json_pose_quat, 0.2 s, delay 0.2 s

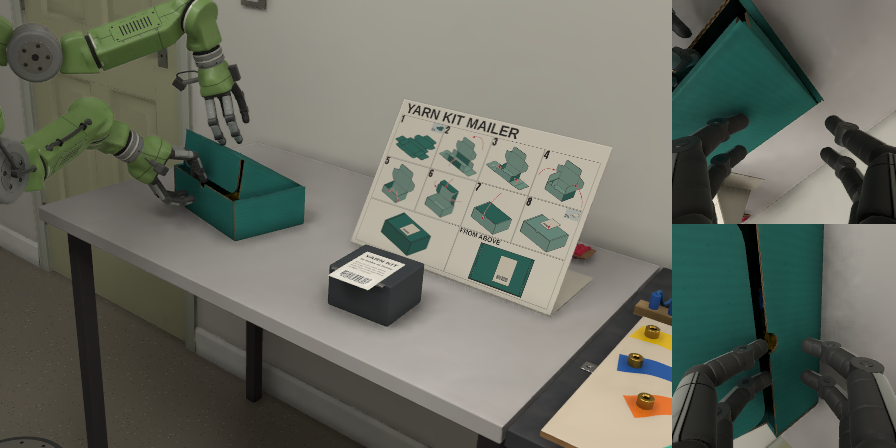R 508 13 73, 79 0 -61, -61 0 -79, 32, tips 18 -23 146, 18 25 146, -18 25 147, -18 -20 146. L 630 64 162, 31 -5 -95, 61 78 16, 75, tips 18 48 147, 18 -43 146, -18 -47 147, -18 48 147. Base. Camera -132 -1353 642, 55 74 -40, 82 -58 5
{"right": {"position": [0.508, 0.013, 0.073], "rotation": [0.311, -0.634, 0.635, -0.313], "gripper": 0.032, "thumb": [0.018, -0.023, 0.146], "index": [0.018, 0.025, 0.146], "middle": [-0.018, 0.025, 0.147], "ring": [-0.018, -0.020, 0.146]}, "left": {"position": [0.630, 0.064, 0.162], "rotation": [0.159, 0.331, 0.930, 0.029], "gripper": 0.075, "thumb": [0.018, 0.048, 0.147], "index": [0.018, -0.043, 0.146], "middle": [-0.018, -0.047, 0.147], "ring": [-0.018, 0.048, 0.147]}, "base": [0.000, 0.000, 0.000]}

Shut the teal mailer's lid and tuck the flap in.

{"right": {"position": [0.482, 0.015, 0.084], "rotation": [0.317, -0.633, 0.633, -0.314], "gripper": 0.037, "thumb": [0.018, -0.027, 0.147], "index": [0.018, 0.025, 0.147], "ring": [-0.018, -0.032, 0.148]}, "left": {"position": [0.621, 0.063, 0.135], "rotation": [0.155, 0.331, 0.930, 0.031], "gripper": 0.099, "index": [0.018, -0.067, 0.145], "middle": [-0.018, -0.048, 0.147]}}
